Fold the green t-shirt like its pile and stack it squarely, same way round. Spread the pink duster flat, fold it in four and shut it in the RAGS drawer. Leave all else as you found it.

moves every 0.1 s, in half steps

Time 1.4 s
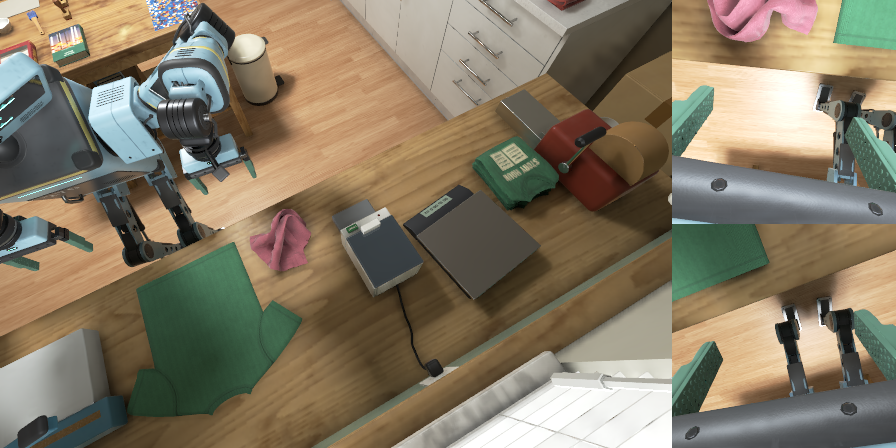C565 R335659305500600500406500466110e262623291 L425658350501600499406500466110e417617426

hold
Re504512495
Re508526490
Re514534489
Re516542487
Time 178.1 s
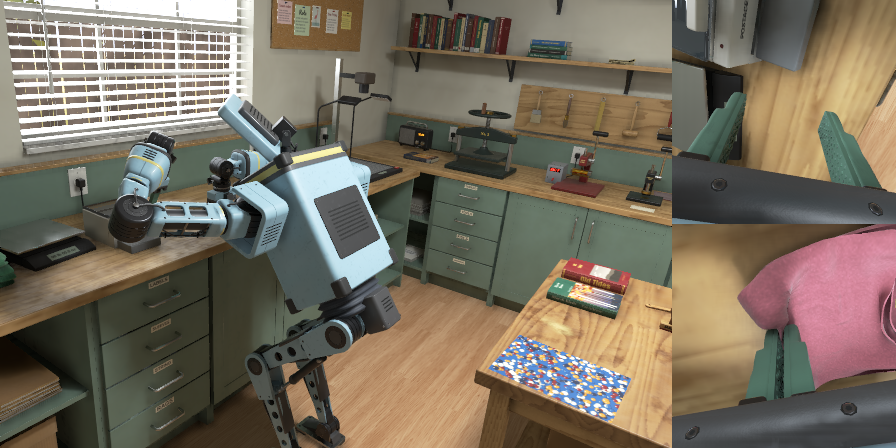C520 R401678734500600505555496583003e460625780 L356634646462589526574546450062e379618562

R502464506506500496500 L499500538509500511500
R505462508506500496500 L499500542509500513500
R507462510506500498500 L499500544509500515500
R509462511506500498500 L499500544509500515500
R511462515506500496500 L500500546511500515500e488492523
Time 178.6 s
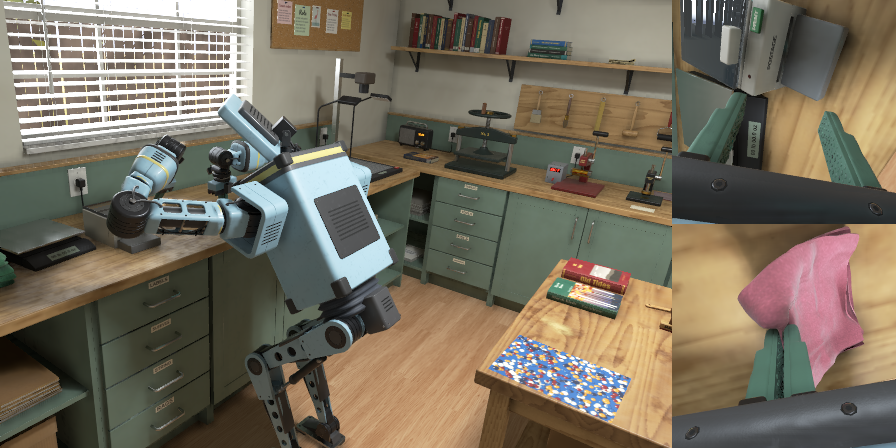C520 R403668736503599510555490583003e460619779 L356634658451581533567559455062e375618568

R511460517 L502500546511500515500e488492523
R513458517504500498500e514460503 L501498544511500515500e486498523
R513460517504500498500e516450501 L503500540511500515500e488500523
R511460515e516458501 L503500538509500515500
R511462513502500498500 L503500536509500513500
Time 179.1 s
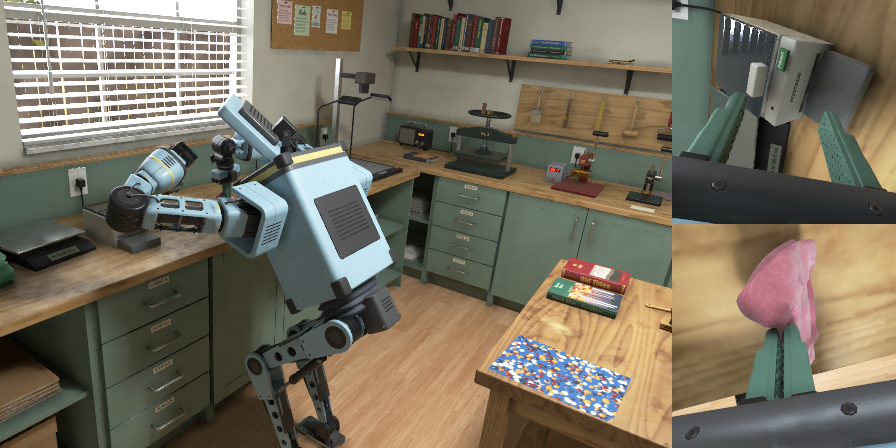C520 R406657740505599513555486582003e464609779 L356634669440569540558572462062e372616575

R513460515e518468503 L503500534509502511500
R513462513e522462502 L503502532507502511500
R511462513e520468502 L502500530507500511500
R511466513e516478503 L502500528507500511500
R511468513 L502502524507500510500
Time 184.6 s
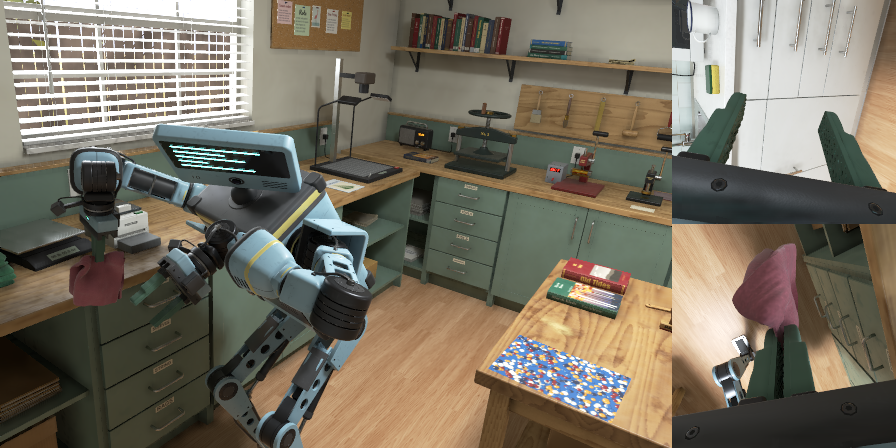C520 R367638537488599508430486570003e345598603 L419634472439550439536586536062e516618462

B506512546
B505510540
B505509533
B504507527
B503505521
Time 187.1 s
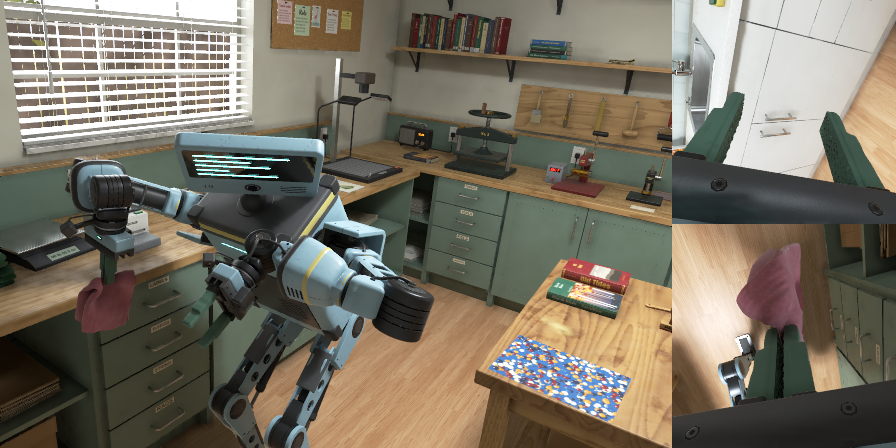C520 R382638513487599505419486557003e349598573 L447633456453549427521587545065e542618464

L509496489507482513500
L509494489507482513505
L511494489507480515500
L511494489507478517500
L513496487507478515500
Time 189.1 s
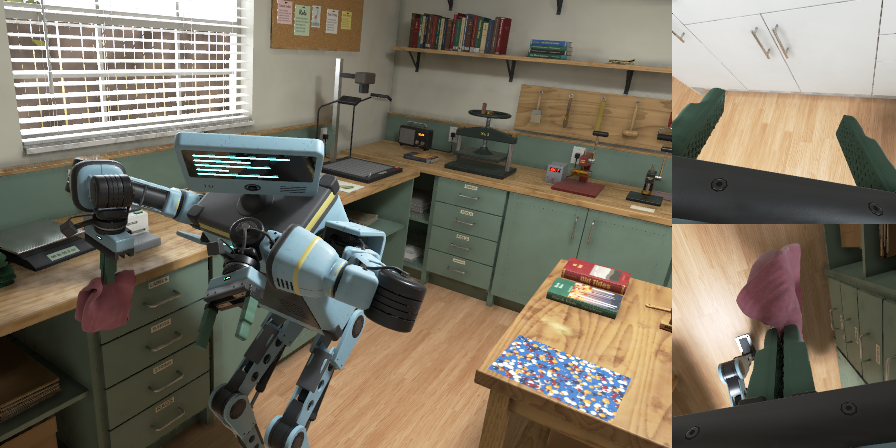C520 R382638513486599505419486557003e349598573 L462627442491555417422548540094e538612464

L515496489510474519500e504480506
L513496489508476519500e505478508
L513496489508476519500
L513494491509476517505
L513496489509476517500
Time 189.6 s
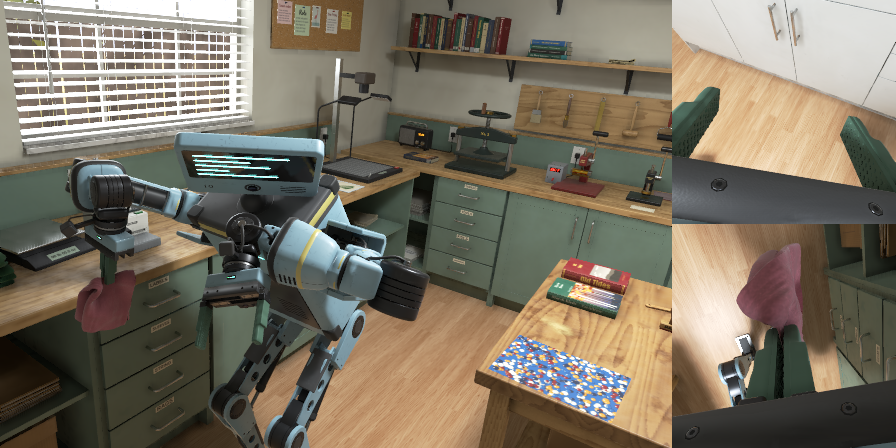C520 R382638513487599505419486557003e349598573 L466626440500561421407530522102e539608465

L513496491507478517503
L513496491507478517500
L511496491507478515500e502494502
L509498491507480515500e502490504
L510496493505480516504
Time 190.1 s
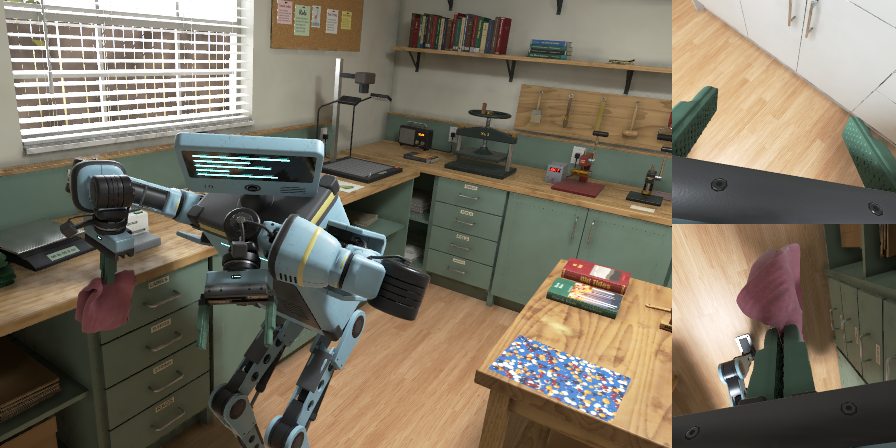C520 R382638513487599505419486557003e349598573 L469625437506567426401513504105e539608466

L510496493505482514500
L510498493507484513500
L508498493505484512500
L508498493505486510500e502490504
L504498496502492506500
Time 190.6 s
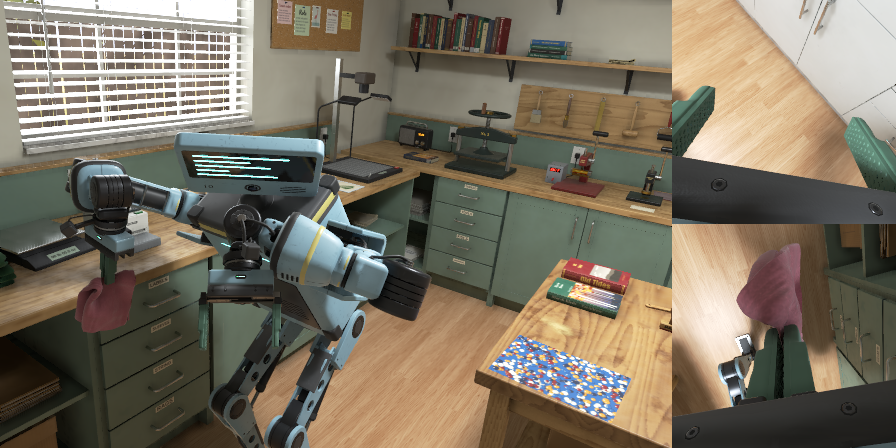C520 R382638513487599505419486557003e349598573 L471624435509572431401501489109e540607466

hold
L500500500500500500500
hold
B500500501
B500501505
B500503513
B501506523
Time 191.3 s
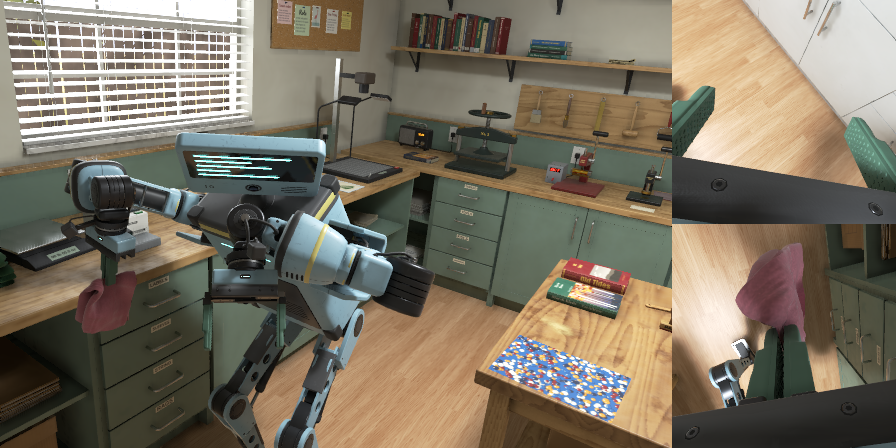C520 R384638511487599505418486555003e350598571 L474624435510572431401500486109e543607467

B501508533
B501510542
B501511550
B501513557
B501514563
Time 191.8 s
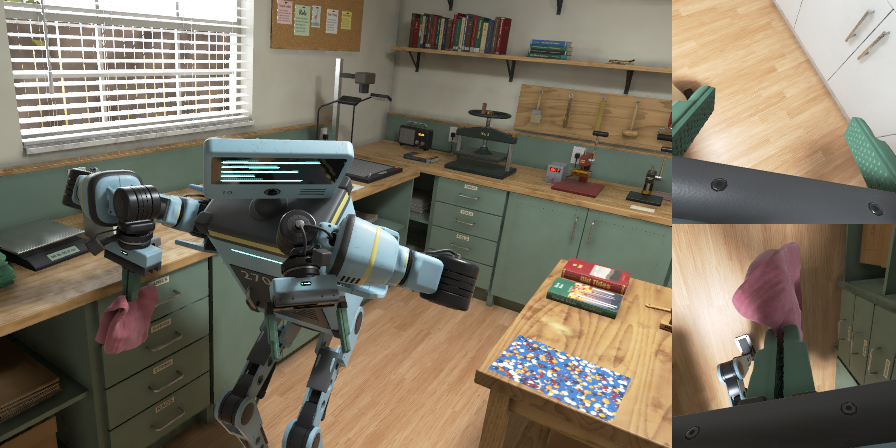C520 R404638493486599503410486541003e361598546 L506624433521572434405500469109e568607476

B501516569
B502517574
B502518576
B501518578
B501518579
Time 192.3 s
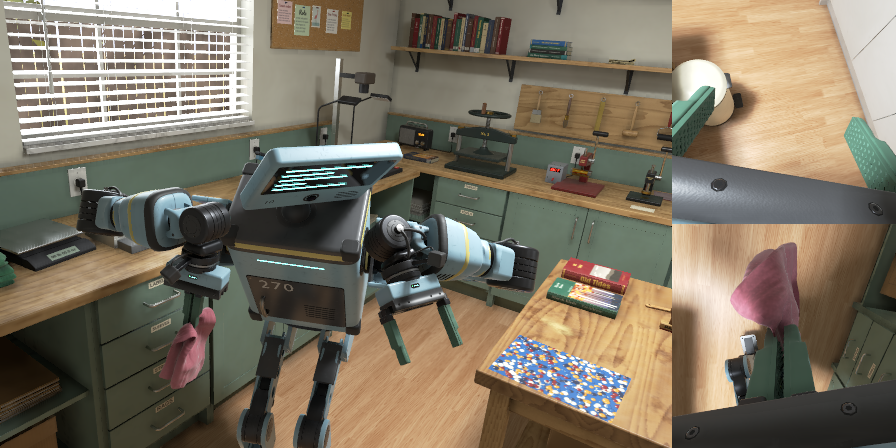C520 R444638471485599499402486514003e387598510 L559624441539572443417500444109e606607500

B501518579
B501518579
B501518576
B501517572
B501515567
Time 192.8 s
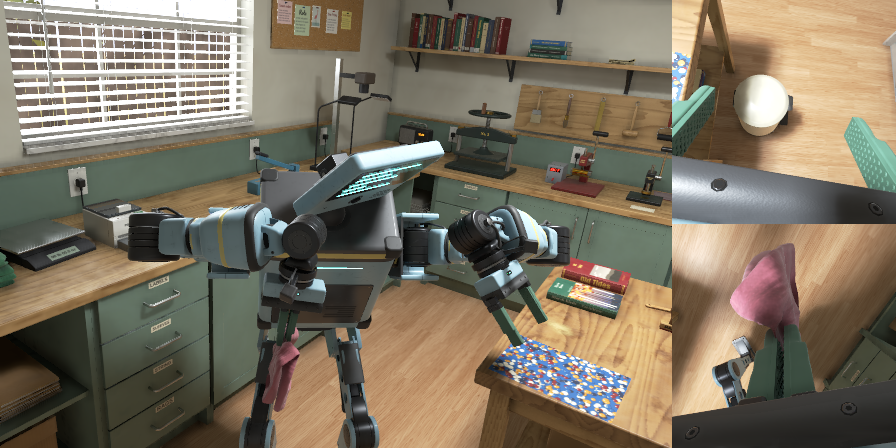C520 R490638461486599495402486485003e425598482 L609624466554572456437500422109e636607536

B501514562
B501513555
B501511548
B501509540
B501507530
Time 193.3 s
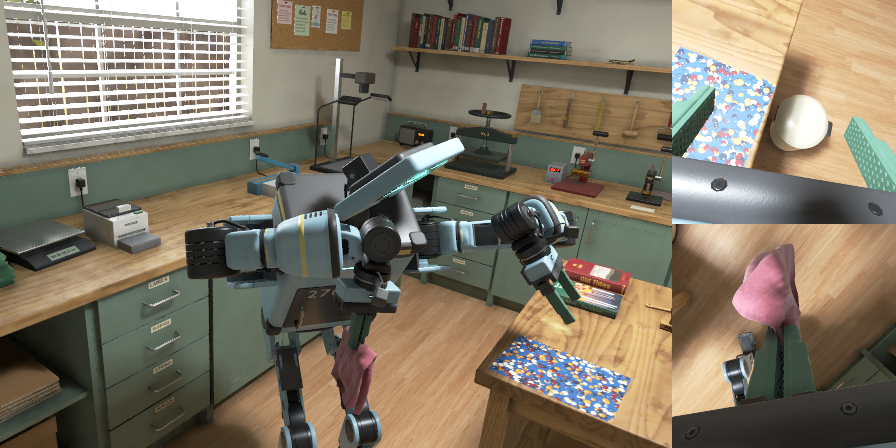C520 R523638462488599492407486465003e454598469 L637624491562572468454500411109e651607565

B501505521
B501502512
hold
hold
hold
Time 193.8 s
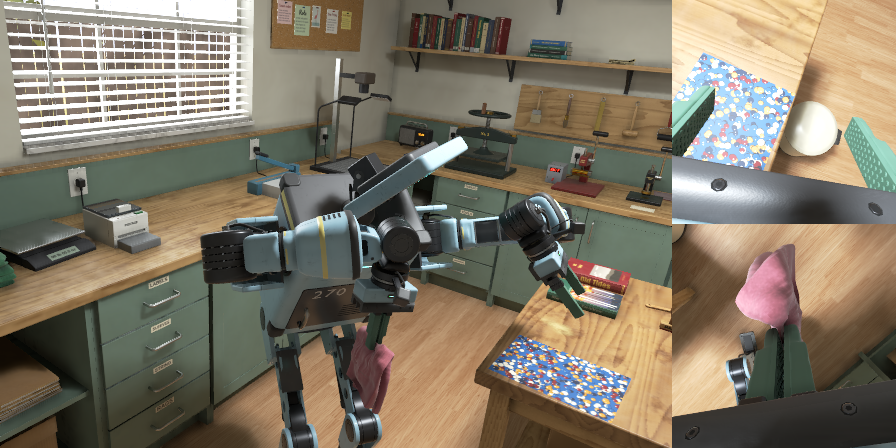C520 R529638463488599492409486462003e460598467 L642624496563572471458500409109e653607571

hold
hold
hold
hold
hold
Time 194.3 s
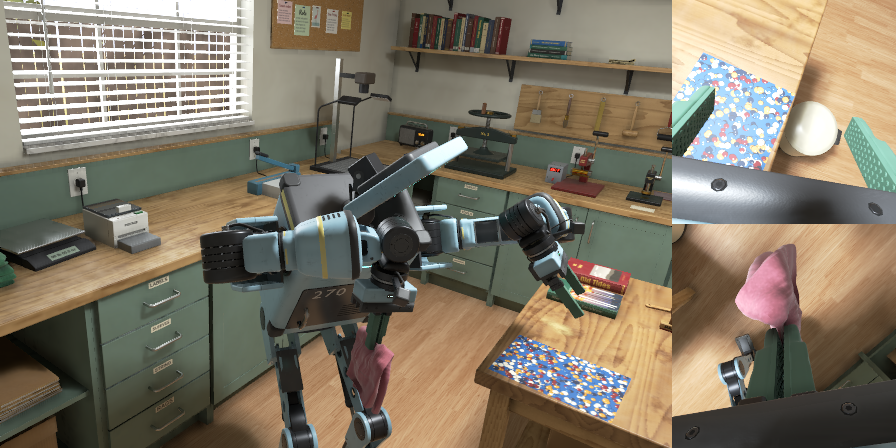C520 R529638463488599492409486461003e460598467 L642624496563572471458500409109e653607571

hold
hold
hold
hold
hold
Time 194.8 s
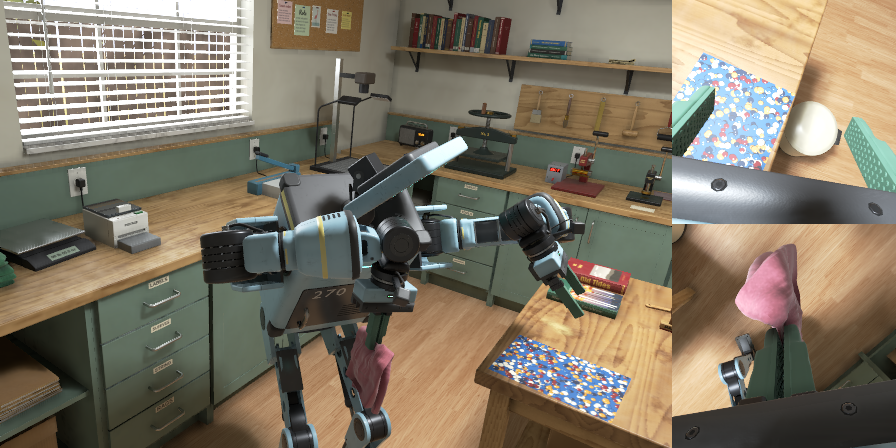C520 R529638463488599492409486461003e460598467 L642624496563572471458500409109e653607571

B499500504
B498501512
B497501522
B496502533
B494503542
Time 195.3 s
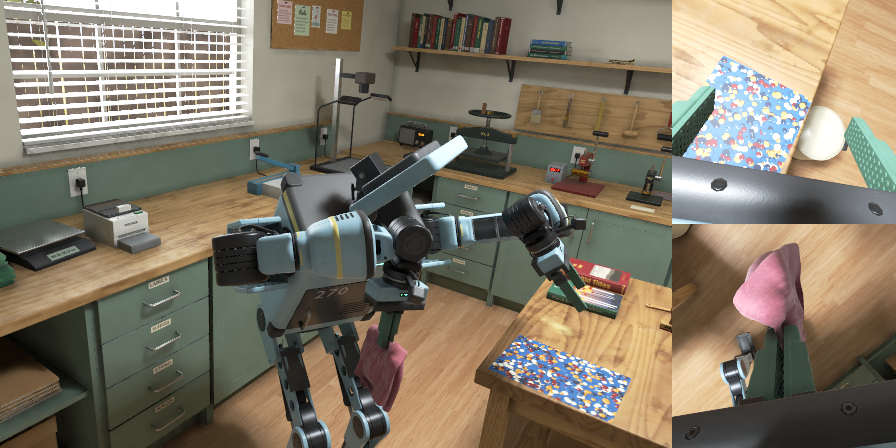C520 R537638466489599491411486456003e468598466 L648624506565572475463500407109e653607582

B493503550
B491503558
B490504565
B490504570
B490504574
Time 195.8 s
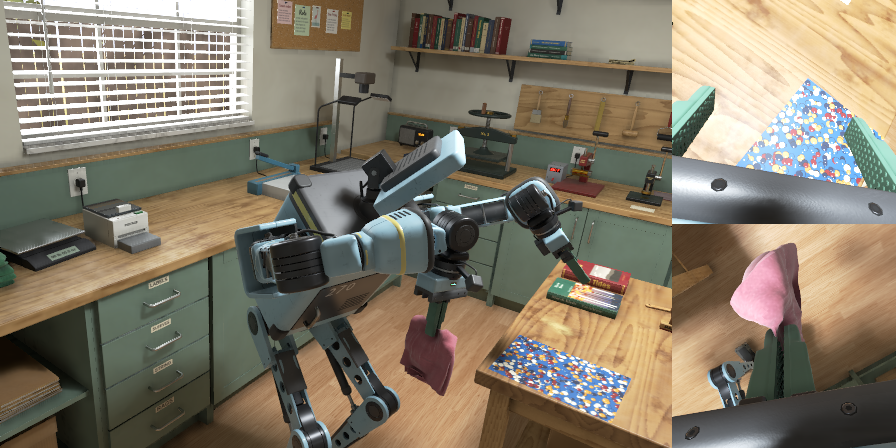C520 R563638480491599489424486437003e496598465 L662624545569572490485500401109e651607619

B489504578
B488504579
B488505579
B489505578
B490504575
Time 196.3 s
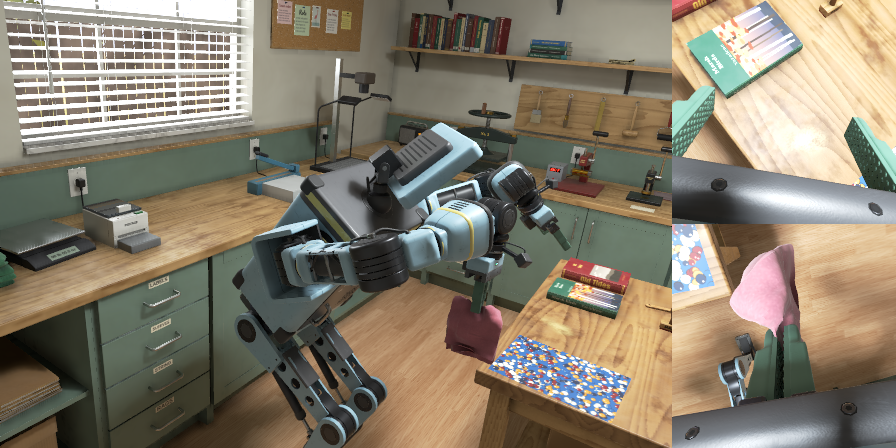C520 R592638508495599486446486417003e533598473 L668624599569572511515500401109e635607667

B490504572
B490504566
B491503560
B492503553
B494503545
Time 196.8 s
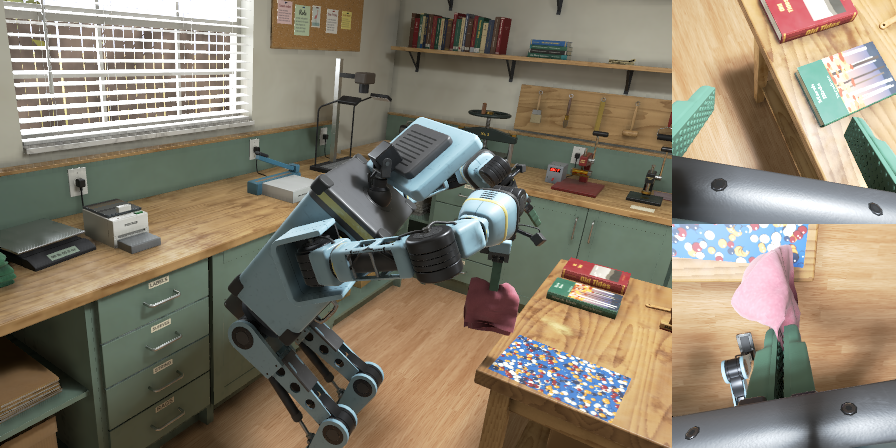C520 R609638536498599485468486406003e560598488 L660624643564572527539500408109e611607700

B495502536
B496501527
B498501516
B499501506
hold
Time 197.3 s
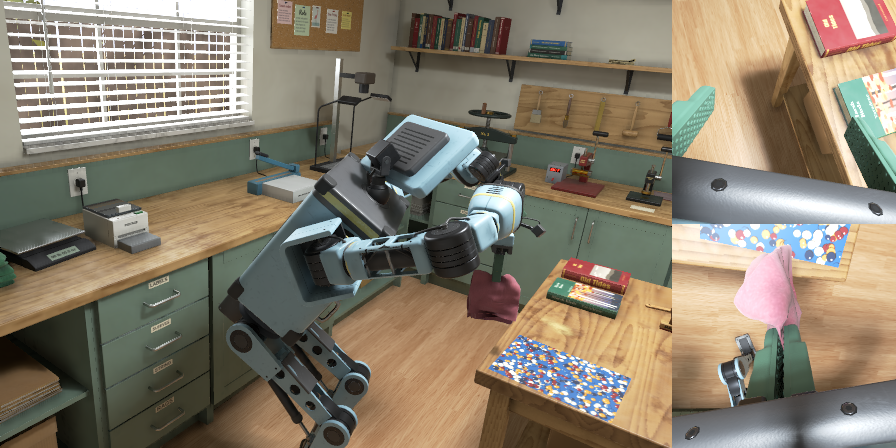C520 R613638547500599485476486404003e569598495 L655624658561572533547500412109e601607711

hold
hold
hold
hold
hold
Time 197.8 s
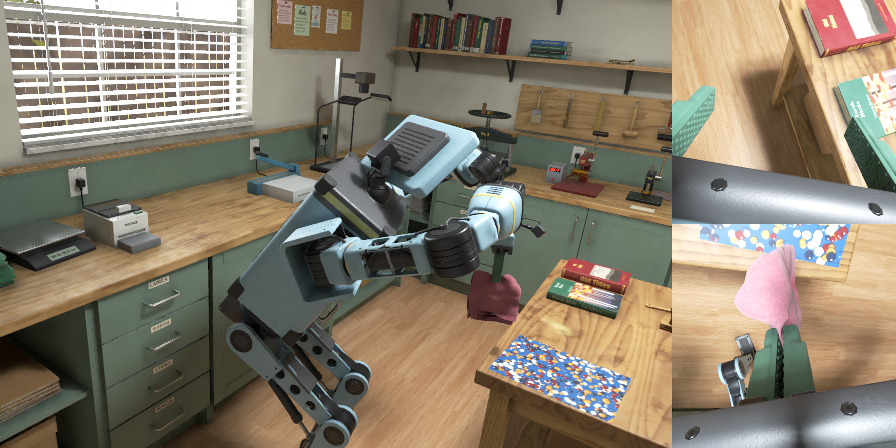C520 R613638547500599485476486404003e568598495 L655624657561572533547500412109e601607711

hold
hold
hold
hold
hold
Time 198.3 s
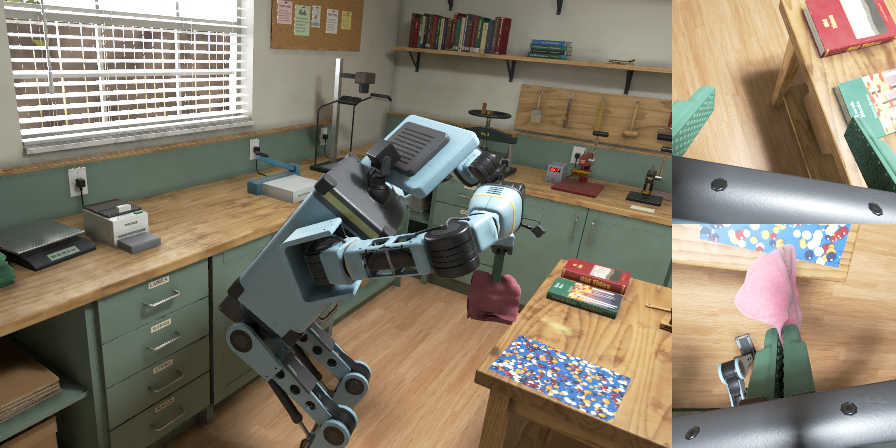C520 R613638547500599485476486404003e568598495 L655624658561572533547500412109e601607711

L500500494500508500500
L501500488500516500500
L501500484500522500500
L501500484500526500500
L501502482498526500500
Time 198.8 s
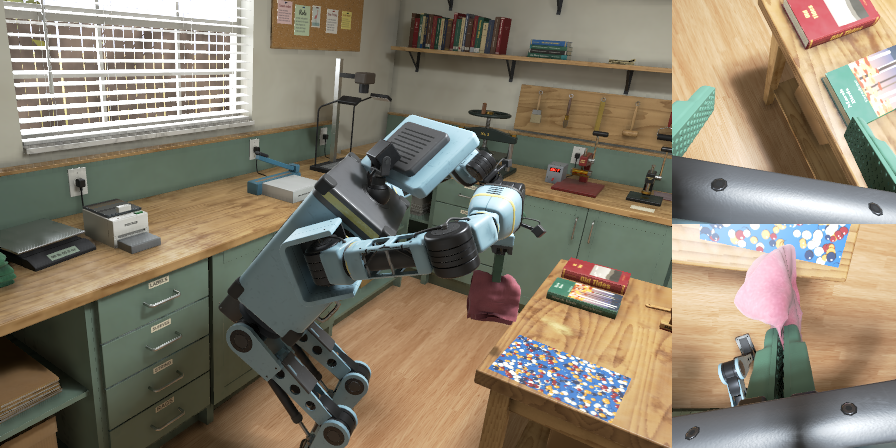C520 R613638547500599485476486404003e568598495 L655624654566572523533501405109e600608713

L501502482498526500500
L501500484500522500500
L501500486500518500500
L499500490500512500500
hold
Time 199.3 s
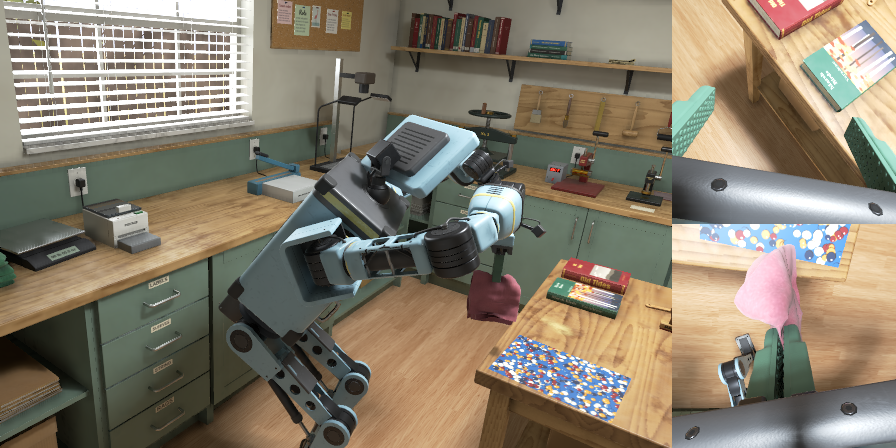C520 R613638547500599485476486404003e568598495 L655624650569572510515500401109e599610715

L500500500
hold
L500504500
L494518494500502500500
L487536489500506498500
L483548487500508498500e495516510
